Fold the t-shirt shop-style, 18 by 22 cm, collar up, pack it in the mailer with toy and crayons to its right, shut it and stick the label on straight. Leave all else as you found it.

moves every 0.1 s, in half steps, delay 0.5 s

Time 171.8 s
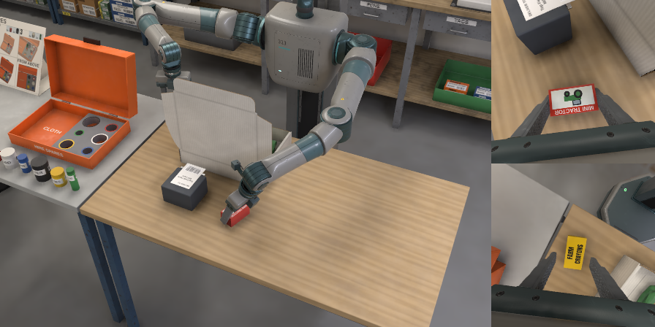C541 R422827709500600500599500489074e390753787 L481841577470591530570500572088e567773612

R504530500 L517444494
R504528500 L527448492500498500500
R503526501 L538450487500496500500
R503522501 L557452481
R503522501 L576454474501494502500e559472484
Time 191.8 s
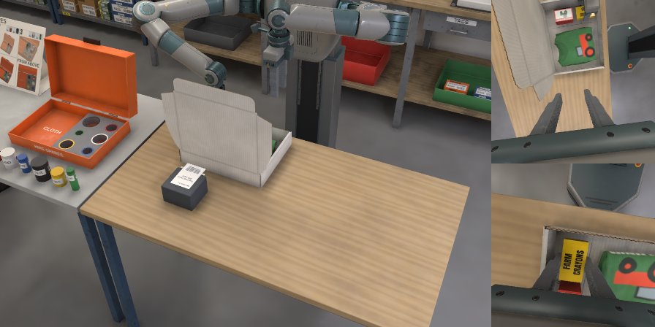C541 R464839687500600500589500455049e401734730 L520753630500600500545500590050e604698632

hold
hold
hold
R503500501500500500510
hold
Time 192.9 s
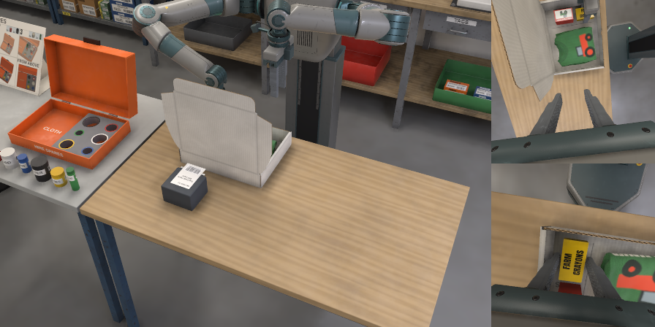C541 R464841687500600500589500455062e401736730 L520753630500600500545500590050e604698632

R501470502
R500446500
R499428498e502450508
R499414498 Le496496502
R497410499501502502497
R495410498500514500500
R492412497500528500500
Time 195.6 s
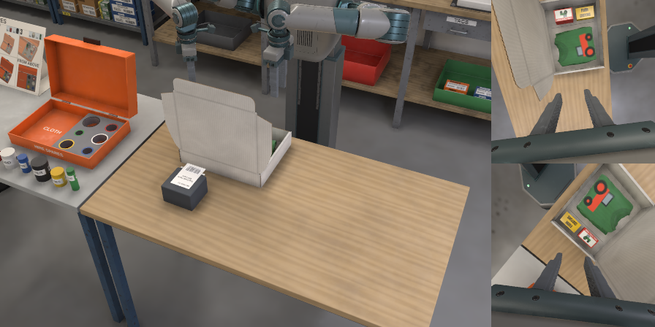C541 R444774678500600500511500401049e401699751 L520753630500600500545500590050e605697632

R480442481498546501500
R481446482498544501500e519470494
R488462488498532501500
R493478494
hold
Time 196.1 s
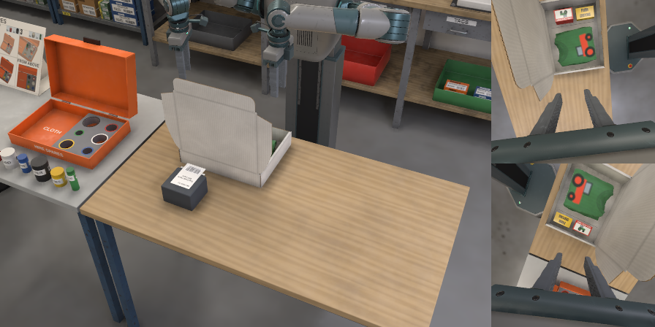C541 R439763675500600501481501402049e403693752 L520753630500600500545500590050e604697632

R500496500
hold
hold
R487498477 L491498476
R472500453500500500497 L480500447500500500496
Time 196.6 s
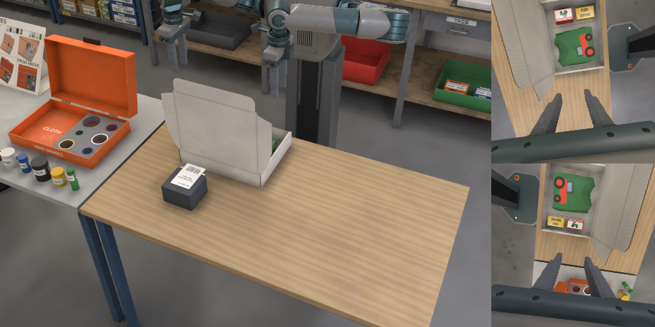C541 R435753671500600500456500410049e406688752 L520753630500600500545500590050e604697632

R461504434 L470504426
R459508429500500500497 L468508420500500500494
R461510434 L470508426
R465510443 L476510432
R471510452499500503500e518514452 L481510443498500501494
R475512459499500503496e518510457 L483512453498500501496
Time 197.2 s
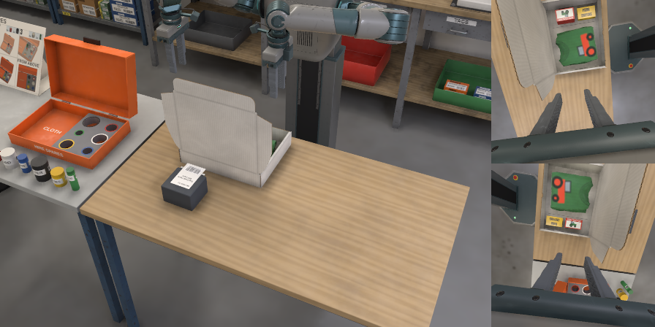C541 R433753669500600500456500410047e407689749 L519753628500600500545500590050e603698632

R481516469 L488516464
R487518477 L490518474
R495522489 L496524486
R498530496498500501497 L498530496498500501497
R501540502 L503540501
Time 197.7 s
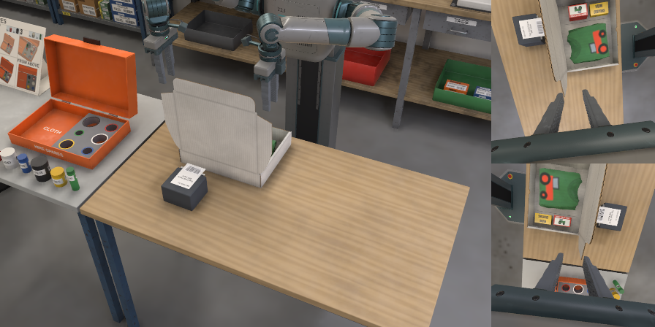C541 R425755655501600500456501410044e409692739 L512755612500600501545499590042e595701631

R501550502 L503550501
R503554501 L501554502
R503554501500500500497 L501554502
R503544501 L501544502e498520495
R502532504 L503532501500500500497
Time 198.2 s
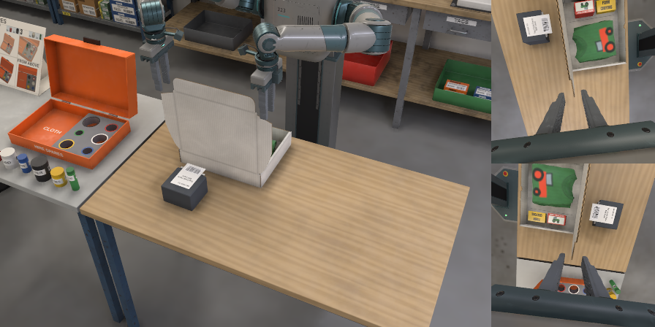C541 R422760650500600500456500410037e410694735 L510760607500600500545500590037e592704630

R502518504 L503518503
hold
hold
R503498501500502500491 L501500502500500500491
hold
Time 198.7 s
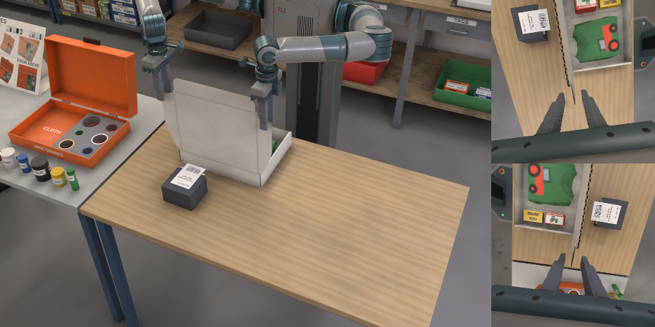C541 R422770650500600500456500410034e408699735 L510770607500600500545500589037e593709628

hold
R501498502500500500500
R502498504500500500491 L503498503500500500491
hold
R502498504500500500492 L503498501498500501493
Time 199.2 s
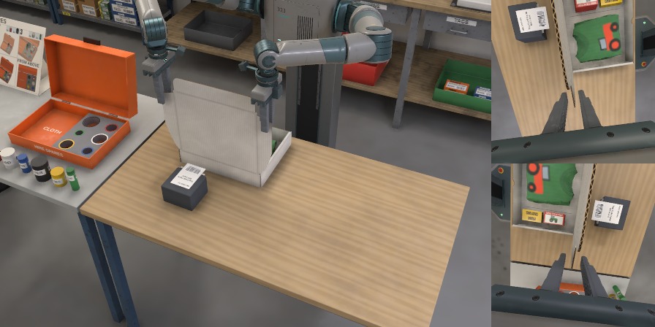C541 R422773651500600500456500410025e408700735 L510773607500600500545500590025e593710628

hold
hold
R503498501 L502498504500500500500
hold
hold
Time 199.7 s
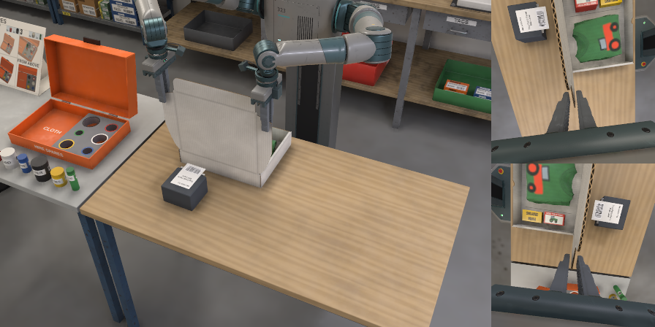C541 R422773651500600500455500411006e408700735 L510773607500600500545500590007e593710628

L503498501
R503498501500502500500 L503498501500498500500
R504498505500512500500 L504498505500486500500
R506498508500526500500e505492498 L504498509500474500500
R508496512500536500500 L506498513500464500500
R508496514500542500500 L507498515500460500500
R511496515500542500500 L507498515500458500500
R510496513500542500500 L505498515500456500500
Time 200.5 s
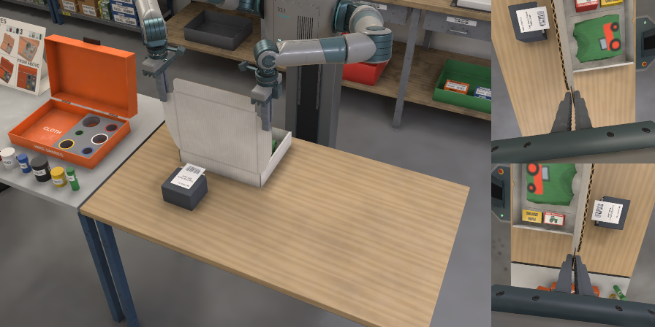C541 R422773651500600500455500411006e408700735 L510773607500600500544500590007e593710628

R512496512500542500500 L503498516500456500497
R514496511500544500500 L503498516500456500500
R516498510500544500500 L501498517501458502500
R515498509500544500500 L501498517501458502503
R517498508500542500500e510486493 L499498516501456502500
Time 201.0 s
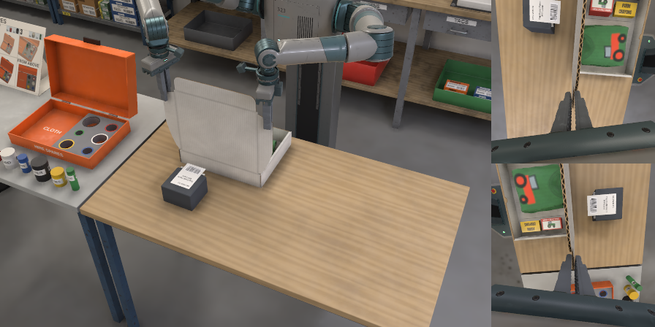C541 R424773653500600500434500425008e408698736 L511773609500600500520500598008e594709628

R519498507500542500500 L498498514500456500500
R520498504500542500500 L496498515500456500500
R520498504500544500500 L496498515501456502500
R519498502500544500500 L494498516501456502500
R519498502500544500500 L494498516501456502500e491490504
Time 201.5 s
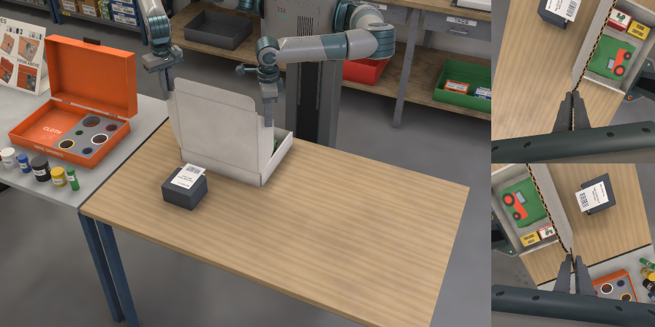C541 R425773655500600500415500448009e408696738 L511773612500600500491500600004e595707629

R519496502500544500500 L492498517500458500500e487486506
R519498502500542500500 L492498517500460500500
R513498500499530498500 L492498512500470500500
hold
hold
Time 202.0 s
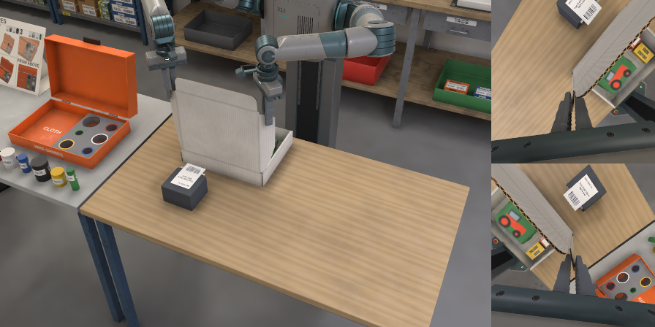C541 R428773655499600500403500475010e410693738 L511773614500600500461500592008e595706629

hold
R504498500498500501500
hold
hold
L498498505
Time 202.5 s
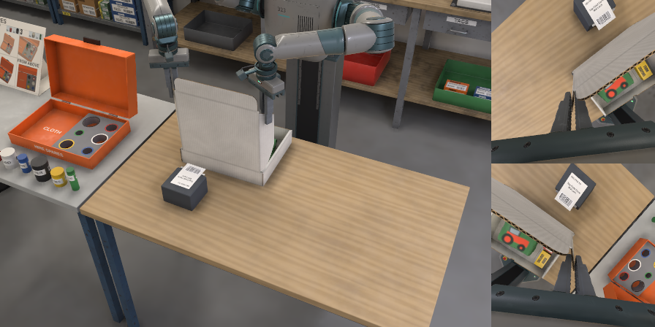C541 R430773656500600501400500497008e411691738 L510773616501600500442500582008e594703630

R506498499499506498500 L496498506501494502500
R509498500499518498500 L495498509501482502500
R513498500500530500500 L493498510501472502500
R516498501498536501500e502506490 L494498511499466503500
R516498501498538501500e500510491 L494498511500462500500
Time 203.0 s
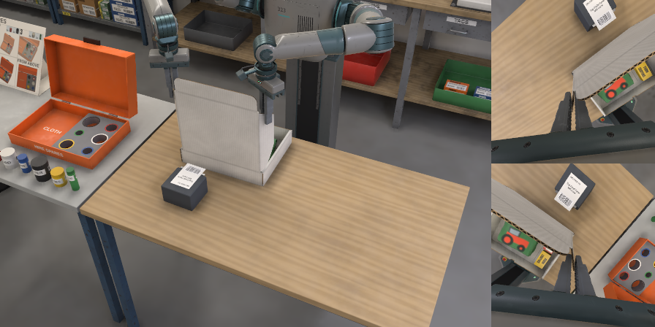C541 R430773656499600500400499497008e411691738 L510773616501600500441500581008e594703630

R515498500498538501500 L494498511500462500500
R515498500499540498500 L492498512500460500500
R516498497499540498500 L492498512501462502500
R516498497499540498500 L492498510501460502500
R516498497500538500500 L492498510501462502500
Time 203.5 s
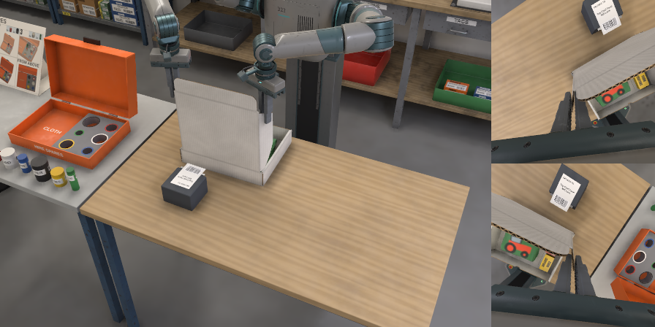C541 R432773656499600500401499513008e411690737 L509773617500600500430500571008e594702630

R514498498500538500500 L491498509500460500500
R514498496498538501500 L491498509500462500500
R514498496498540501500 L491498509500460500500
R514498496498540501500e502508486 L491498509501462502500
R512498497500534500500e498516486 L493498508499468503500
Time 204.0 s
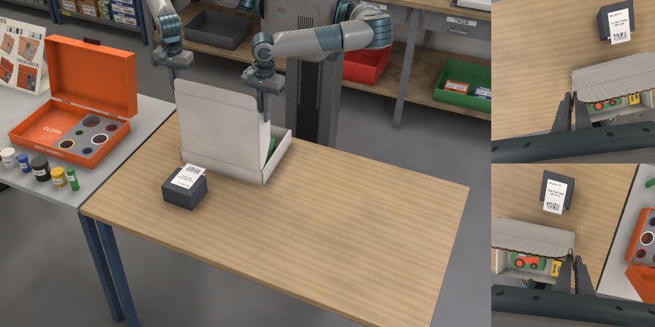C541 R434773656500600500408500539008e412690737 L508773619500600500413500550008e593701631

L496498506498480501500
L498498505500490500500
hold
R503498501
hold
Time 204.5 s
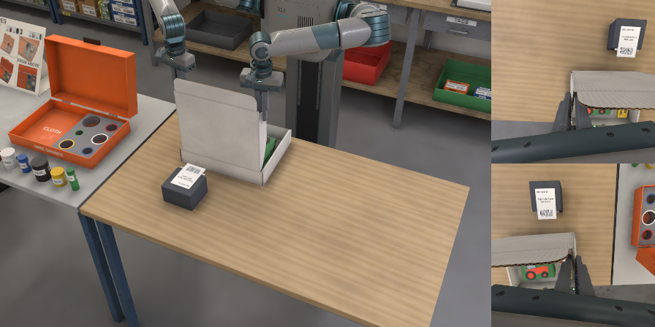C541 R436773655499600500422499563008e414688736 L506773620500600500403500525008e591699632

R504498500500502500500 L499498503500498500500
R505498498500512500500 L497498503500490500500
R507498497500522500500 L495498504500480500500
R509498496500530500500 L494498505501472502500e487490506
R509498496498532501500 L491498504501466502500e487490506
R510498493498534501500 L491498504501466502500
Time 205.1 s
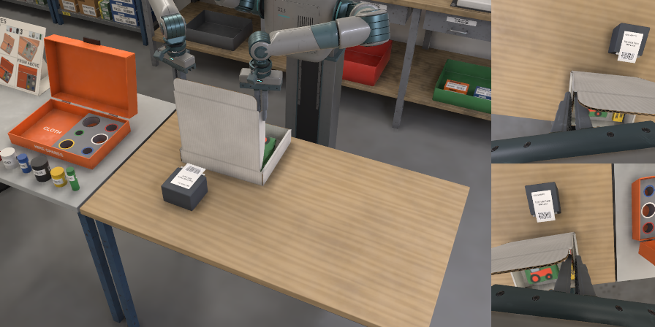C541 R437773655500600500426499567008e413690735 L506773620500600500402500518008e590698632

R510498493498534501500 L491498504500466500500
R510498493500534500500 L491498504498466501500
R508498494500534500500 L492498502498468501500
R506498495500524500500 L495498502500476500500
R504498498 L496498502
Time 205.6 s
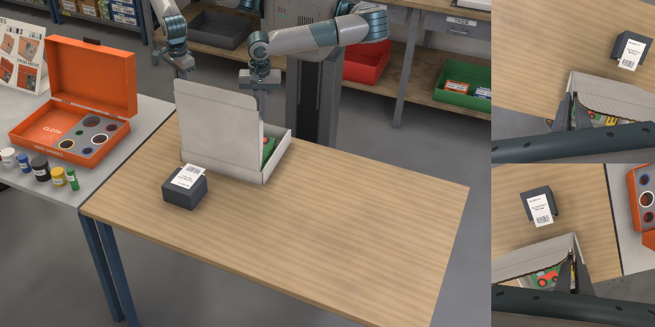C541 R438773654500600500438499578008e414689734 L505773620500600500400500502008e589697633

L499498503501494502500
hold
hold
hold
R499498507500502500511 L506498504500500500511
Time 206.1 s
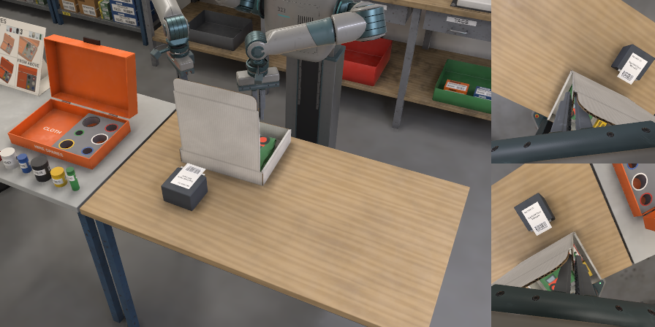C541 R439773652500600501456499590008e417687732 L504773620500600500402500481008e587695634

R497498512500502500522e489512505 L511498504500500500522
R494498516 L516498506
R495498518499500498512 L518498505500500500512
R497498517 L519498507
R497498517 L518498505
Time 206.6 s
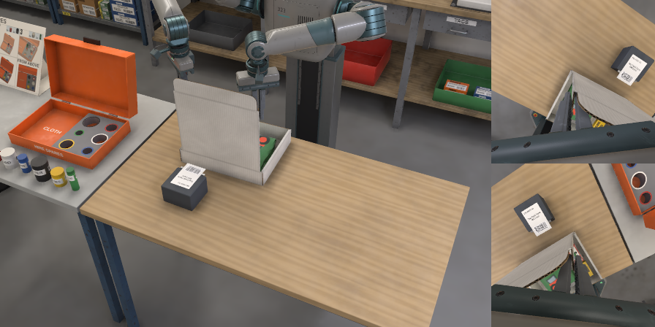C541 R439773652500600501457499590008e417687732 L503773620500600500402500480008e587695634

L513498505
hold
hold
hold
hold
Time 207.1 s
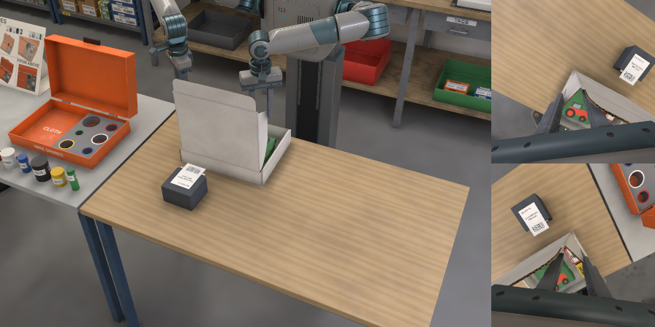C541 R438773655500600500457500590042e414688735 L506773621500600500402500480042e590694634

R502484505498500501503 L506484504501500502503
R502468508498500501505 L509470505501500502506
R501456513 L511456506
R501450513 L512452508
R500450513 L512448508
R497448512 L511448506
